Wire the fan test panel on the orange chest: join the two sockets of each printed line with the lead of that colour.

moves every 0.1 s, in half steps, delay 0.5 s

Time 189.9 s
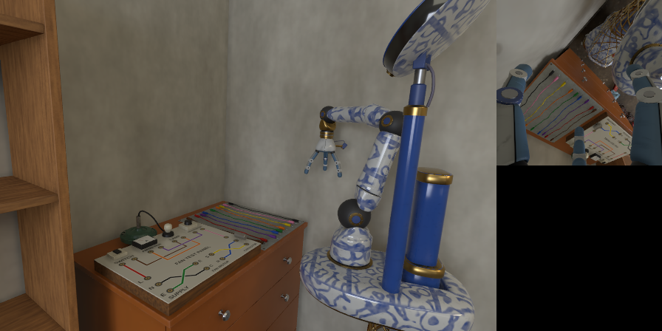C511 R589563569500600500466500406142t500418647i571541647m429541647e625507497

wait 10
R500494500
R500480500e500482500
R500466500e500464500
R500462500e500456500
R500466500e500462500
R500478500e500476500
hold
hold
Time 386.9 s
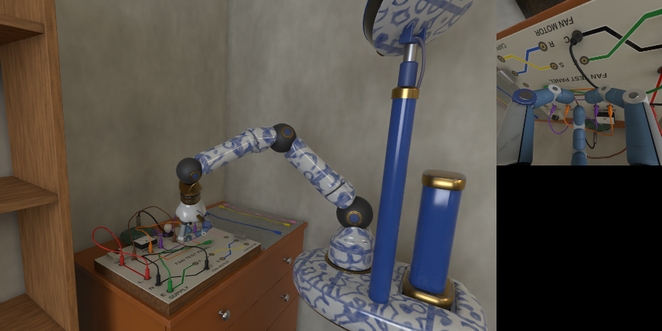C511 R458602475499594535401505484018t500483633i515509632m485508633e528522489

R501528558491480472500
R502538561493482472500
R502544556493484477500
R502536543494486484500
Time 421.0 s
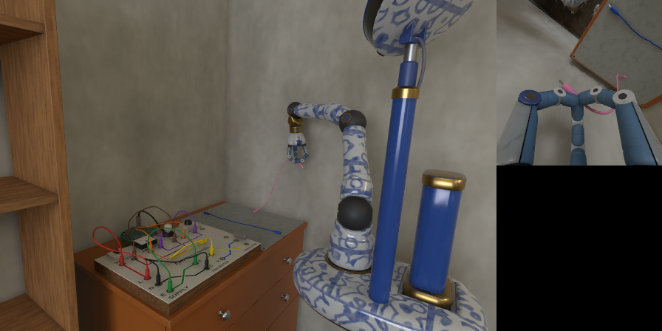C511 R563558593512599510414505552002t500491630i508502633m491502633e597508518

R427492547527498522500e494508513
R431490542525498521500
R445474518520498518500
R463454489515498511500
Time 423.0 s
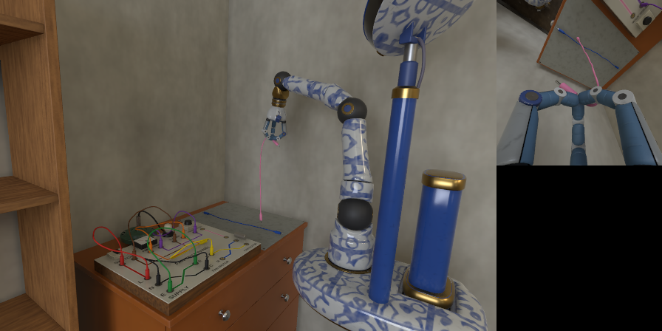C511 R529529566490597522415480549001t500491631i508502634m492502633e588498499

R409568514490516498500
R407568504496516500500
R411566491502518505500
R415564479509520509500e457518520
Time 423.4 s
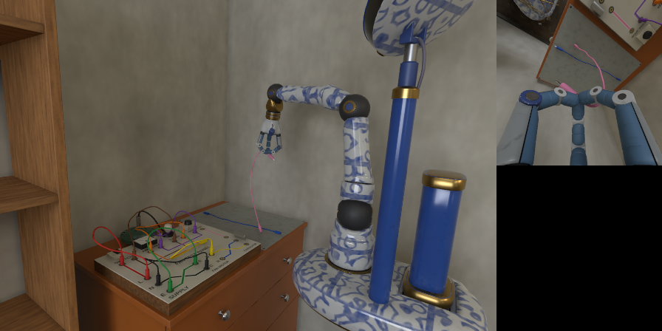C511 R522545555493598516418485555000t500491631i507502634m492502634e587496490

R416562471513520510500e461514508
R418562468514520513500i489496493
R416564467514522513500
R417562465514522513500
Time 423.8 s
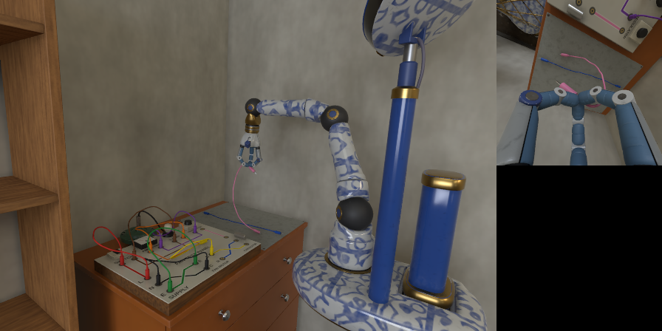C511 R502560557496599511425489565000t500491631i507502634m492502634e578504512

R416562467513520515500
R420564468515520516500t500504498
R427568472518518518500e445522489
R441568481524514520500e455516483
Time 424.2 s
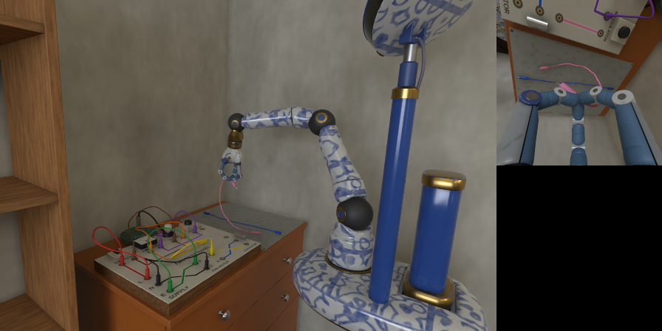C511 R483574551491597521437479575000t500491631i507502634m492502634e568508514

R464564496530510521500e466506475
R483558507533508520500i489496492
R495556511533504520500
R498552513531502519500
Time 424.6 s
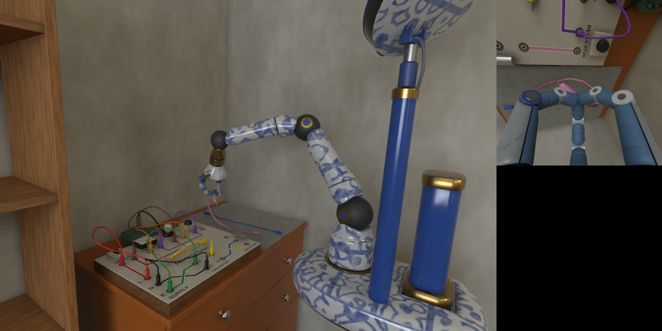C511 R465589544486594532452465580000t500491631i507502634m492502634e554513513

R499540511524502516500
R498524508515502510500
R500510504509500504500
R501502503504500502500
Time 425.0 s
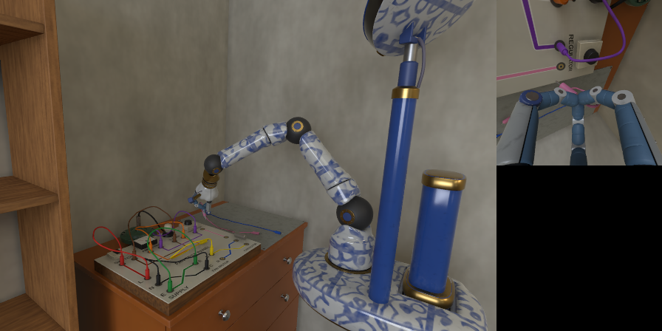C511 R457603544477582553464442573000t500491631i507502634m492502634e545516508

Rt500502499i491497494m508497495
hold
R501500503499500502500
R498504504497502507500
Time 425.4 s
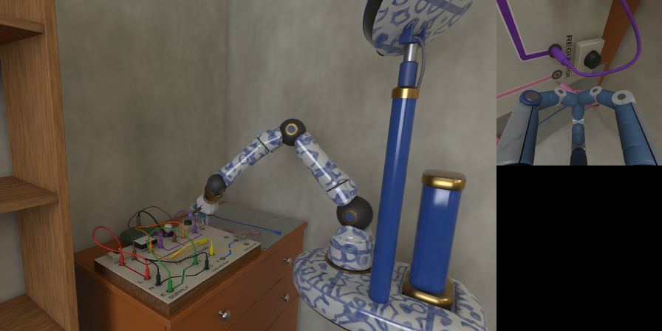C511 R456610546470570565471429564000t500491631i507502634m492502634e539517504

R496508505495502511500
R496510505496502509500
R500510504
R501512507
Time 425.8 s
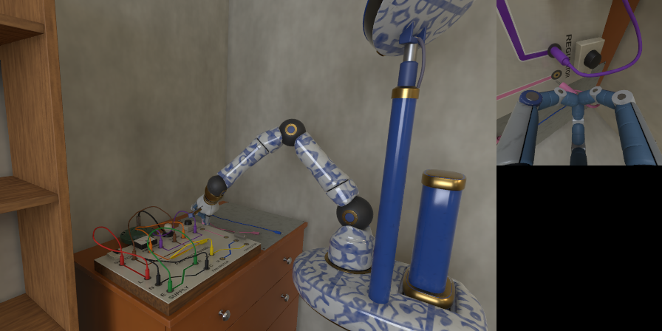C511 R456611546470569566472428563000t500491631i507502634m492502634e539517503

R503512512
R502510510
R501506503
Rm509497494
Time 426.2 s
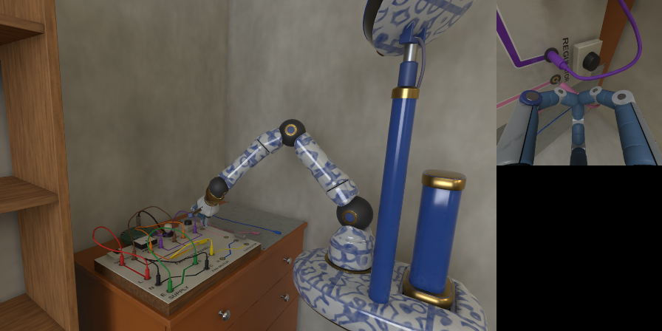C511 R456612547467569564477428566000t500491631i507502634m492502634e539518504

Rt500503498i490496493m509496493
Rm510496493
Rt500504498i489496492
R500502496t500505497i488495491m512495491
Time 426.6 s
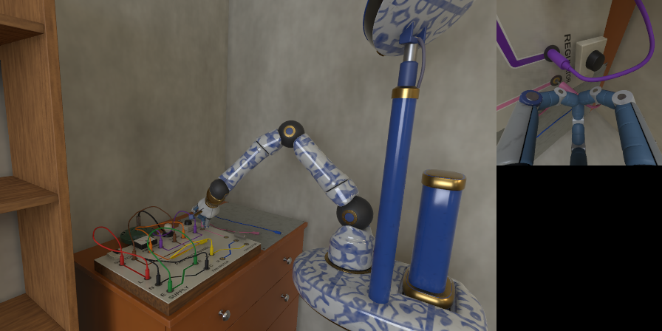C511 R456615549467569564477428566000t500491631i507502634m492502634e539519505

R502506486504498495500t500508495i484493487m516493487
R504510478507496490500i483492486m516492486
R504516482504498491500
R502522492m517491486
R501526498
R500530500t500507495
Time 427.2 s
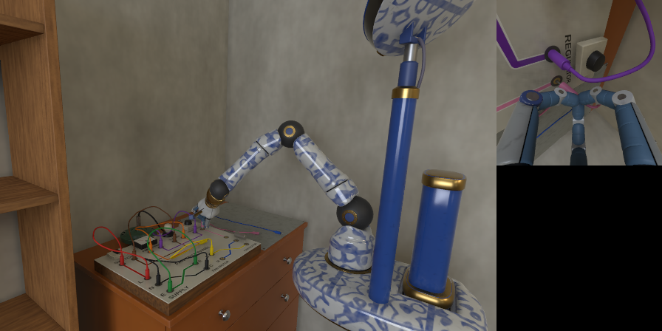C511 R456615549467569564477428566000t500492631i507502634m492503634e538519505

hold
R499520502
R499520502
hold
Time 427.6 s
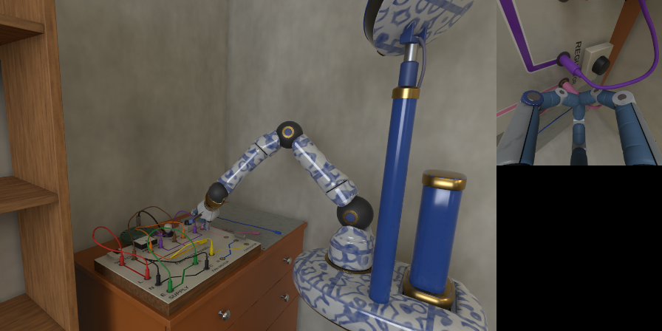C511 R457616545469568566473427563000t500493631i507503634m493504634e536520503

R499518502m516490487
R499512502t500502497i488493490m511493490
R500504500t500495500i499499496m501499496
R502498496t500490502i506504499m494503499
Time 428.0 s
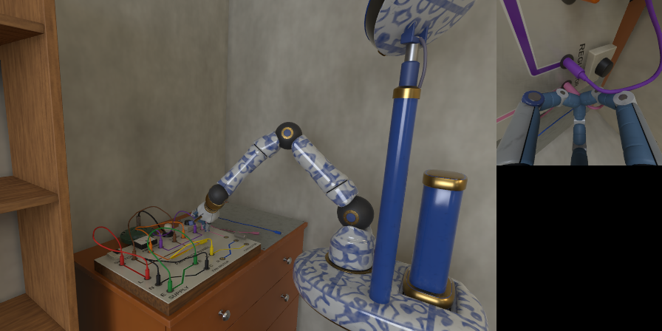C511 R457617545469568566473426562000t500494631i507504634m493505634e536521504

R504492491t500491502i508505499m492504499
R511476481m492505501
R517460475499498497500m497502501
R527434480496496489500i501501500
R537418491493494481500e562452492
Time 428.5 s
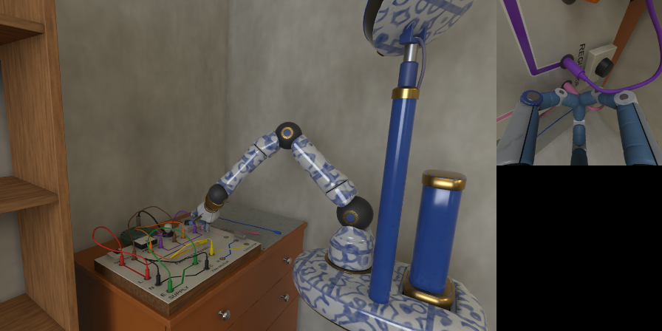C511 R457617545469568566473427563002t500491630i508504633m492505632e536520503

R544424505490492475500e561462502
R541444515487488472500
R533470518484486468500
R530490516484486468500
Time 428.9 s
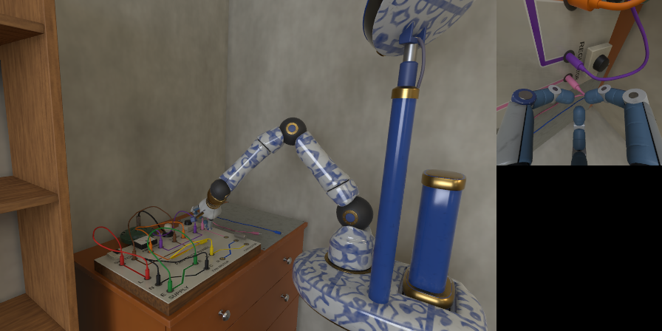C511 R460611541470570565471428563018t500484632i515509632m485509633e539516501

R528500516483486470500
R529500514483486470500
R529500514482484469500
R526502515481484471500
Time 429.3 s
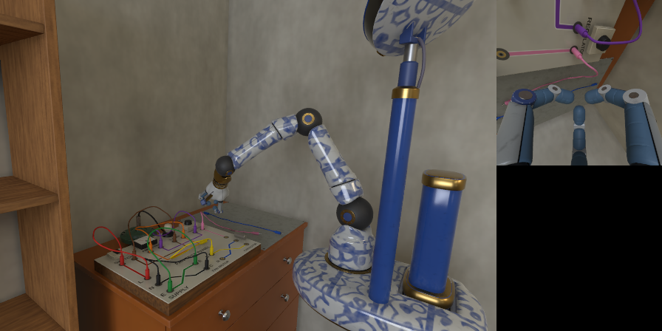C511 R469597542479579557453440565018t500483632i515509632m485509633e552508500

R526502515482484474500
R528504516482482474500
R527502513479482474500
R527502513479484474500
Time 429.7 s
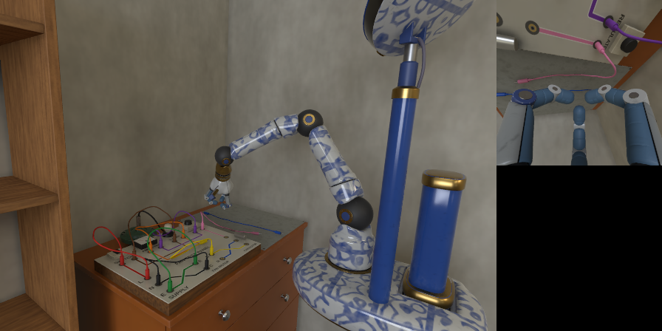C511 R476597544493589545434462565018t500483632i515509632m485508633e554509506

R528504516479484474500
R528504516478482476500e490532535
R527502513477482478500e491532533
R529504514477484478500
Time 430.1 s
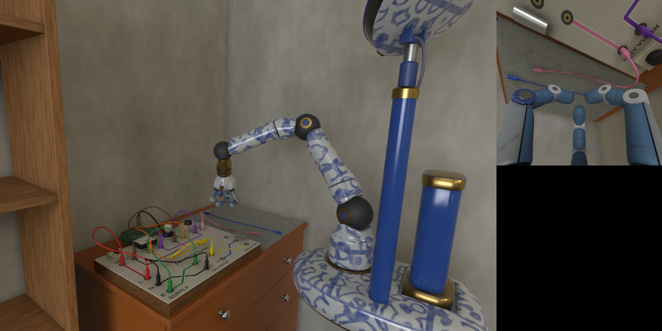C511 R482598547507595531420487559018t500483632i515509632m485508633e554513512

R529512514477484478500
R532524517476482480500
R538550518475484482500
R542574518477486483500
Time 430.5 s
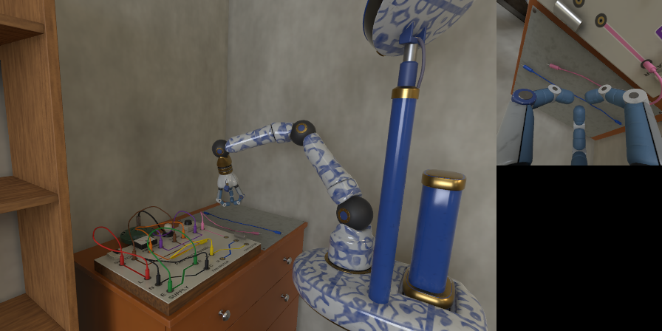C511 R489598550522596516413512548018t500483632i515509632m485508633e552519519

R543588521483488485500
R540588519485492489500e502550538
R529570514490494493500
R520546509493496497500
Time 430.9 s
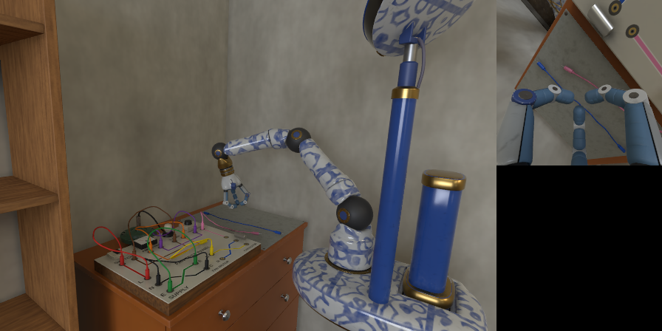C511 R496602552535594502411533532018t500483632i515509632m485508633e550526526

R510522502
hold
hold
hold
